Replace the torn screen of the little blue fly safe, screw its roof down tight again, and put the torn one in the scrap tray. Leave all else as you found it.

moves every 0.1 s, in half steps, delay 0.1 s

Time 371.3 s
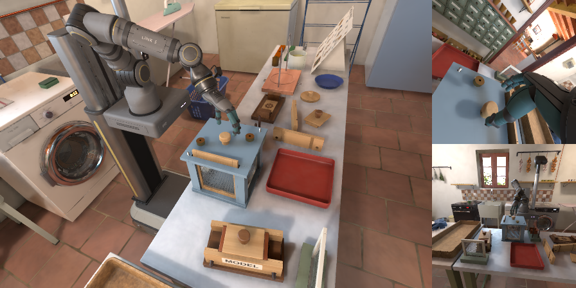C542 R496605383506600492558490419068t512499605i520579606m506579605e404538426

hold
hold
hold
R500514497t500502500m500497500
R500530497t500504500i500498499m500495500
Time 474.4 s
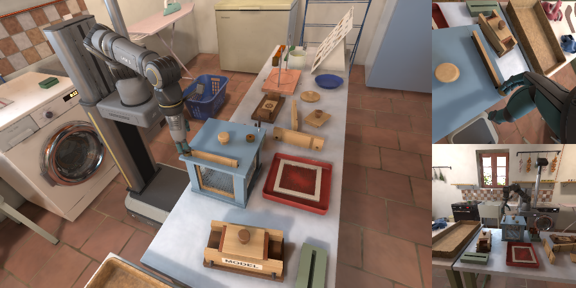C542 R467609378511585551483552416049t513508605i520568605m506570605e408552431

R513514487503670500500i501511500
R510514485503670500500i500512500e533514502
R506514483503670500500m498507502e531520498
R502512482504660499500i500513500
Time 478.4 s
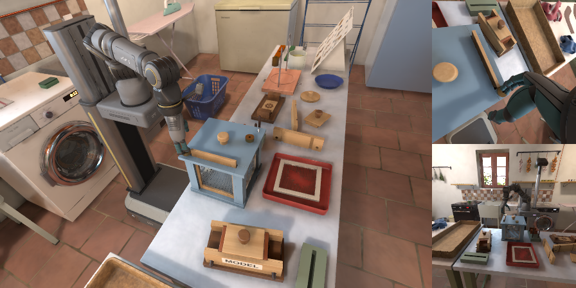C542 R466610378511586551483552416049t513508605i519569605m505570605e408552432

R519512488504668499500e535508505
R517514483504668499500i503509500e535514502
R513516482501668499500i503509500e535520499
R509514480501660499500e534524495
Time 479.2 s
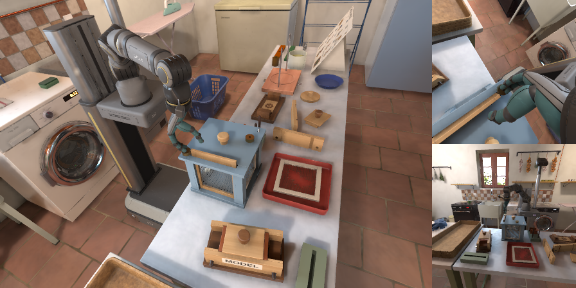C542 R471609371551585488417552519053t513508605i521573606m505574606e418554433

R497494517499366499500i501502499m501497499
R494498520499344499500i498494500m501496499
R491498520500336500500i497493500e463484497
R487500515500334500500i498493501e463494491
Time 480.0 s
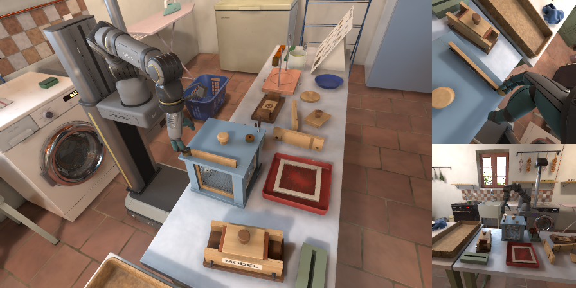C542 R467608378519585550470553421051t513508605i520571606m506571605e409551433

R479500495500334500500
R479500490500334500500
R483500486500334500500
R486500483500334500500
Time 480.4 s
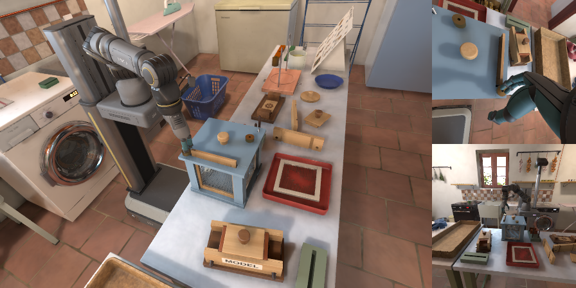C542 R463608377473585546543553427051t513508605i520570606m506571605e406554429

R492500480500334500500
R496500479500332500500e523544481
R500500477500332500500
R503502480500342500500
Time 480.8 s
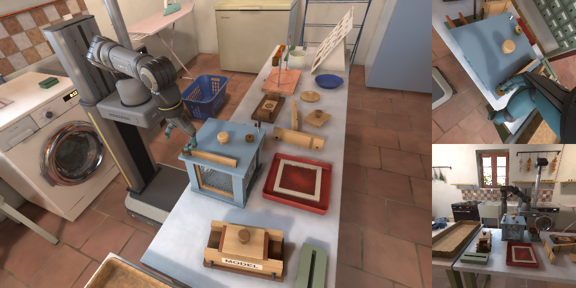C542 R460608373448585508584553487051t513508605i520570606m506571605e408560426

R504500485500384500500
R503500492499432501500
hold
hold
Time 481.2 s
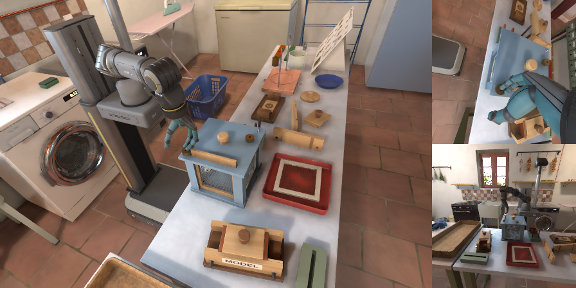C542 R461608369455585472572553545051t513508605i520570606m506571605e412564425

hold
hold
R500514500
R500524500500506500500
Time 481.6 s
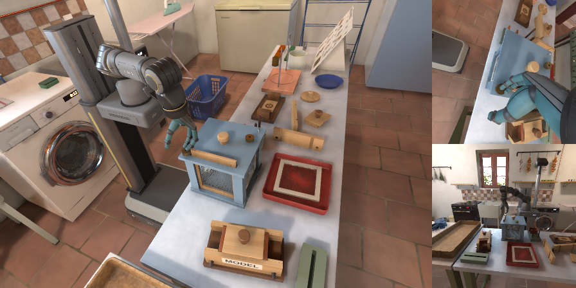C542 R461608369456585470570553547051t513508605i520570606m506571605e412564425

R497526506500540500500
R496516510500578500500
R493514513501612501500i500502500
R496514513501628501500i500504500m499504501e475482502
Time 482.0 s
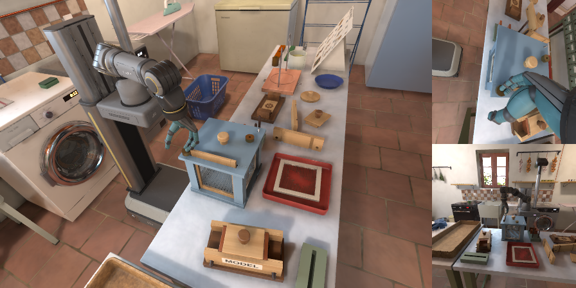C542 R460610371451585481580552530047t513508605i520568606m506567604e411563425

R497514514501634501500m499505501
R500512514503636503500i500505499m499506501
R504512513503636503500i500506500m499507502
R507510513503636503500i501508500m499505501
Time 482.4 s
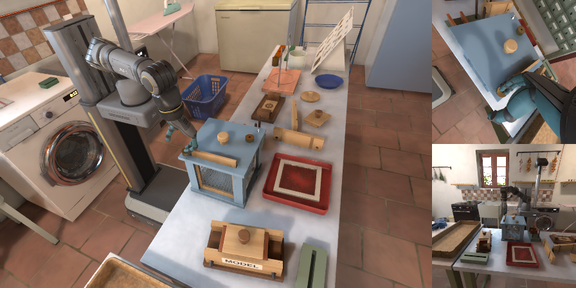C542 R460610374451586517581552472047t513508605i519566605m505568604e407560426

R510510513501636504500i501508500
R511508511503630503500i501509500m500506501e500474517
R508496509501596501500i501509500e503480511
R506484506i501510500m500506502e498486510
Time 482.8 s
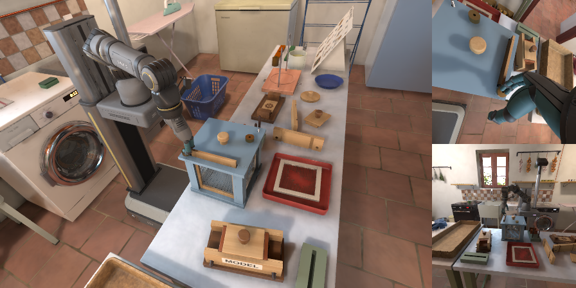C542 R463610377474585545543552427049t513508605i519568605m505570605e406555429

R503484500493524498500i502509500e491482511
R503488497483508494500
R504500490465502487500m500498500
R507508487447500479500i501500500m500496499
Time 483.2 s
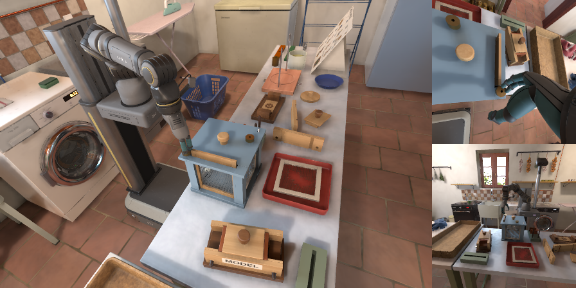C542 R463608377483588545531548418056t513508605i521577605m505575606e405552431

R506518483433500473500i499495500
R507524485428500472500i499494500
R504534490444500476500i499495500
R504542496462498484500
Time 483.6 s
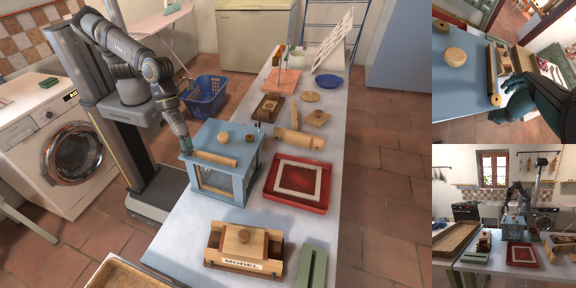C542 R465611373494599512535513407052t513508605i520572605m505571606e399541439

R503536497
hold
R501508499
hold
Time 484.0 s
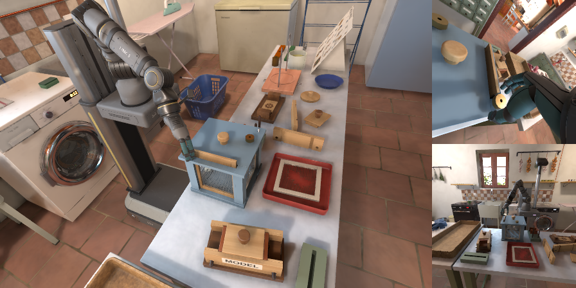C542 R465616372500600501536501407051t513508605i520571605m505571605e400538444

hold
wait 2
R496500501t500503500i500496500m500496500
R493500501t500504500i500494500m500495500
R490500501t500504500m500495500
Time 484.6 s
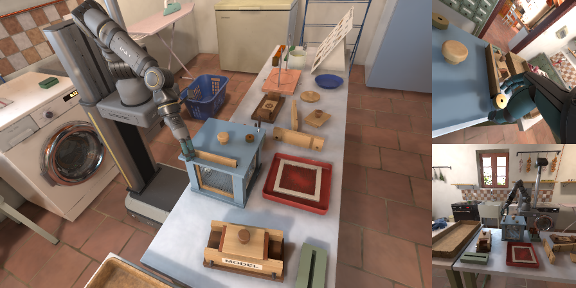C542 R465616373500600500536501407050t513508605i520570605m505571606e400538444

Rt500504500i500495500m500495500
R497500500t500504500i500495500m500495500
Rt500504500i500495500m500494500
Rt500504500i500495500m500494500
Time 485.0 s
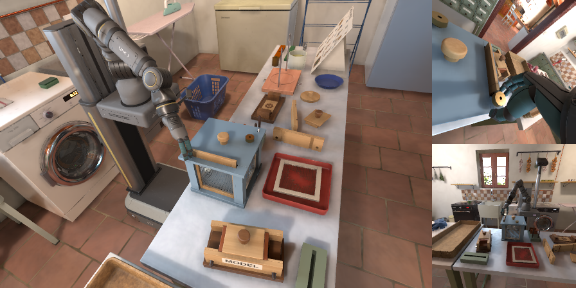C542 R464616373500600500536500407039t513513605i520564605m505564606e399537445

Rt500504500i500495500m500494500
Rt500504500i500496500m500494500
Rt500505500i500495500m500494500
Rt500505500i499500500m500494500
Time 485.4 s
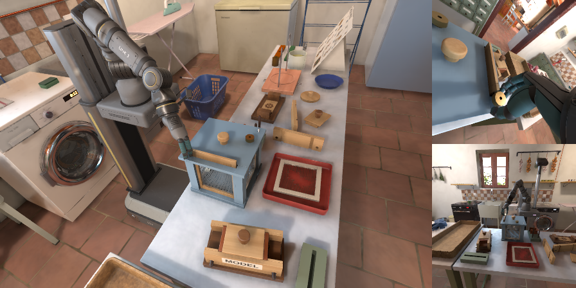C542 R464616373500600500536501407028t513517605i520558605m505557606e399537445

Rt500505500i500501500m500499500
Rt500505500
Rt500505500
Rt500502500i500498500m500496499
Rt500505498i499496499m500493497
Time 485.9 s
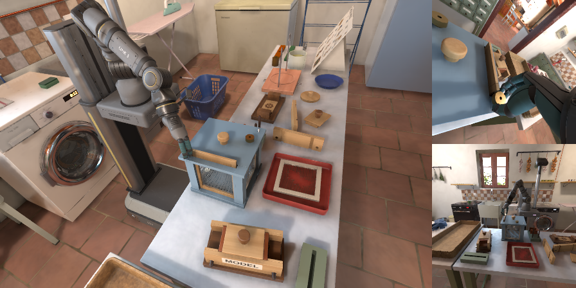C542 R464616373500600500536501407022t513523605i520558605m505555606e399537445

R501500499500506500500t500508497i499495499m500492497
R500500500500534500500t501510497i499495499
R501500501500568500500e542504506
R501498501500596500500
R500498500497604500500t502511497i499495499m500492497
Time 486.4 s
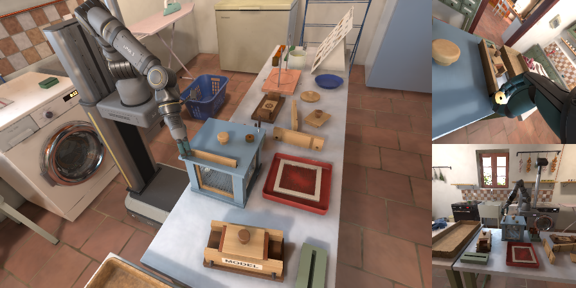C542 R464616373500600501518501402020t512523604i520557605m505554605e402537445

R500498500497580500500t503513497
Rt503514496i499495499m500491497
Rt504514496
Rt505514496
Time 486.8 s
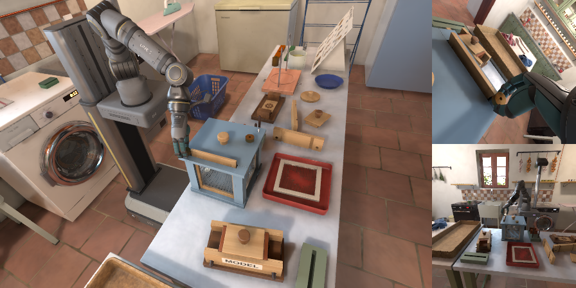C542 R464616373500600500477500403019t510523604i520556605m506554606e410540444

Rt506514496
hold
Rt503507498i500498499m499495498
Rt499500500i500499500m500499500
Rt500499500i500501500m500501500
Rt500499500i500502500m500502500
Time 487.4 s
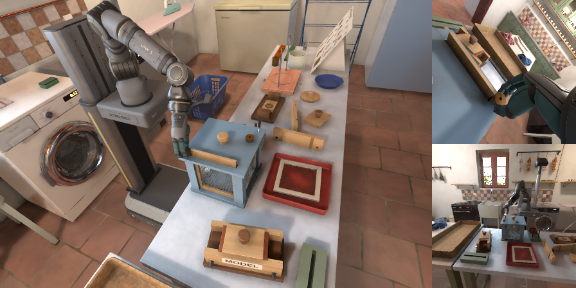C542 R464616373500600500476500403021t509522604i520556605m506555606e411540444

Rt501498500i500503500m500502500
Rt501498500i500503500m500503500
Rt502492500i500508500m500510499
Rt502490500i500510500m500511499
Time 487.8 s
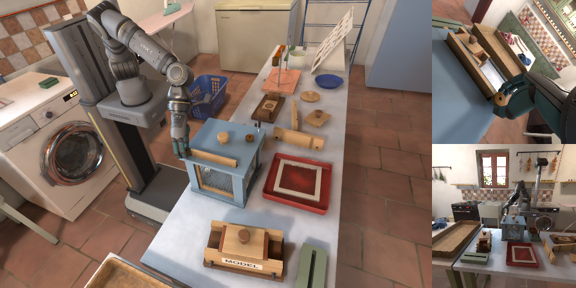C542 R464616373500600500476500403026t510520604i520559605m506558606e411540444

Ri500507500
Rt501495500m499504500
Rt501498500
hold
hold
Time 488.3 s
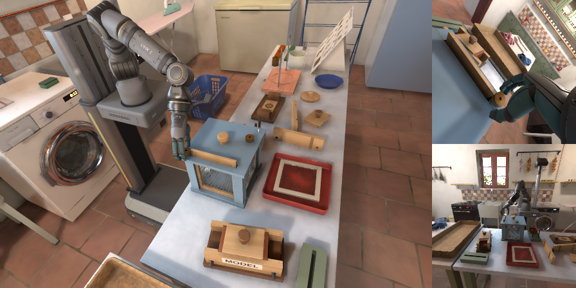C542 R464616373500600500476500403045t512511604i520567605m505568605e411540444

hold
Rt500503500i500497500m500497500
R501500501t500506500i500495500m500495500
Rm500495500
Rt500505500i500495500m500495500
Rt500504500i500495500m500495500
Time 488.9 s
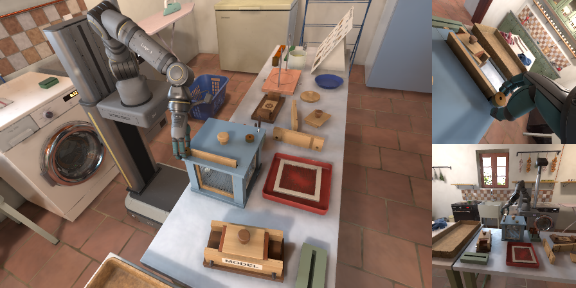C542 R464616373500600500476500403035t512515604i520563605m505563605e411540444

Rt500504500i500495500m500495500
Rt500504500i500495500m500495500
Rt500504500i500495500m500495500
Rt500504500i500497500m500495500
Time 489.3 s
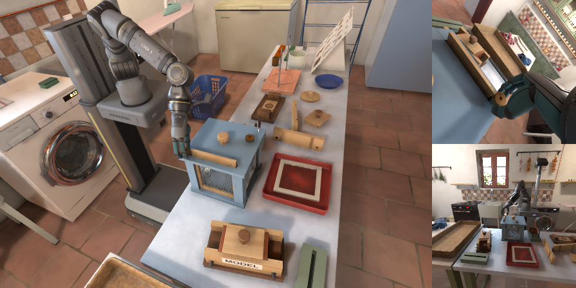C542 R464616373500600500476500403026t512520604i521558605m505557605e411540444

Rt500504500i499500500m500495500
Rt500502499i499498499m500499499
Rt501507498i499495498m500497498
Rt501510497i499493498m500495497
Rm500495498
Rt501509498i499494499
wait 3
R500498500500524500500
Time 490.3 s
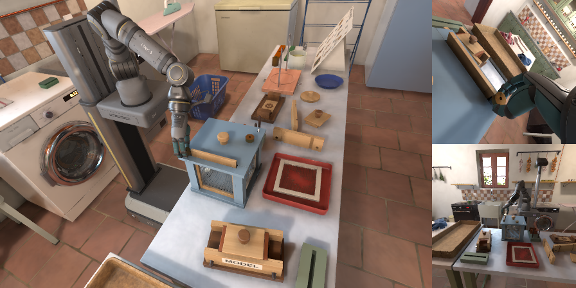C542 R464616373500600500476500403021t512522604i520556605m505555605e411540444

R500498500500550500500
R500500500501570501500
R500500500501574501500t503510498
R500500500501556501500t505511498i499494499m500494498
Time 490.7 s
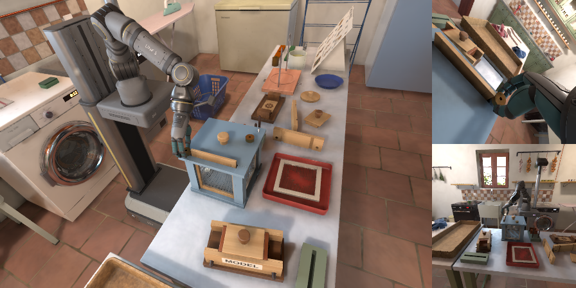C542 R464616373500600500458500409021t510522604i520556605m505555605e414543443

R499500501500534500500t506513497m499493498
Rt507515496i499494498m499492497
Rt508514496
R500500500
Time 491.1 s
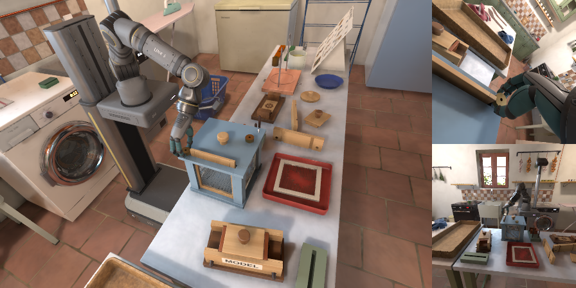C542 R464616373500600500438500422021t509522604i521554605m505556605e419547441

hold
Rt504507499i499497500m500496499
Rt500500501i500500501m500500501
Rt500499500i500501500m500501500
R500498500t501499500i500502500m500502500
Rt501499499i500503499m500502499
Rt501498500i500504500m500503500
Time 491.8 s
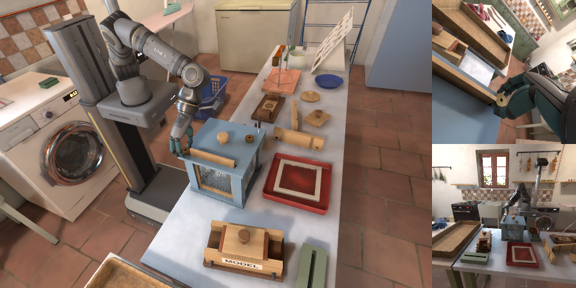C542 R464616373500600500437500422024t508520604i521555605m505557606e419547441

Rt502492500i500509500m500508500
Rt503491500i499511500m500510500
Rt503492500
Rt503496500
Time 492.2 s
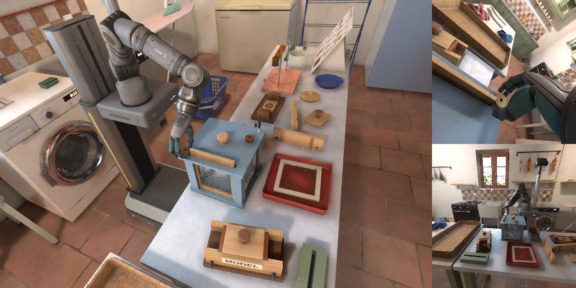C542 R464616373500600500437500422037t510514604i521563605m505564605e419547441

hold
hold
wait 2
R500488500t500498500i500503500m500502500
R500476500t500493500i500507500m500507500
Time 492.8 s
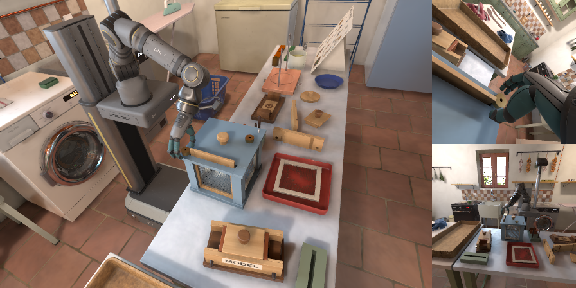C542 R464616373500600500437500422046t512510604i520568605m505568605e419547441

R500454500e491492503
R500442500i500505500
R499440499
R499448499
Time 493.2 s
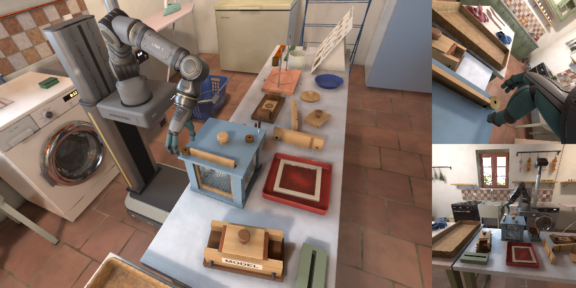C542 R464610373500600500437500422059t512504604i520575605m505575605e418546441

R500466500
hold
hold
hold
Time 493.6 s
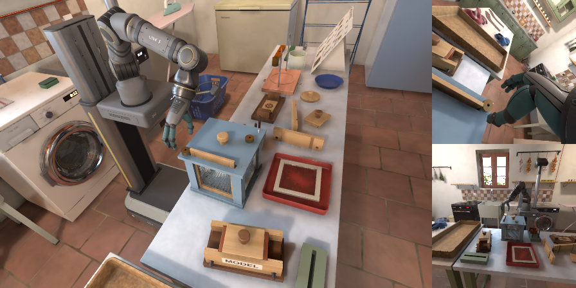C542 R464604373500600500437500422059t512504604i520576605m505575605e417544443

hold
B501500500
B509500500
B523500500
R506502497 B540500500
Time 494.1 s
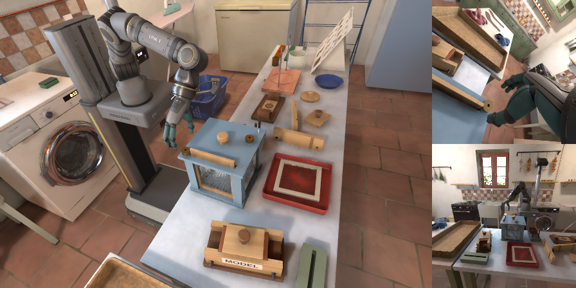C542 R465604373500600500437500422059t512504604i520576605m505575605e418544442

B552501500
B558501500
B557501500
B549500501
